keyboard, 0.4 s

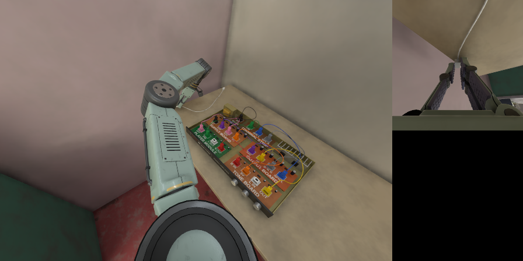R -103 513 671, -54 84 3, -5 0 -100, 12. Base. Camera 548, 0 75 66, 100 0 0

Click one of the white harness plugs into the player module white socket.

> d14 r77 s23 q1 l8 x12
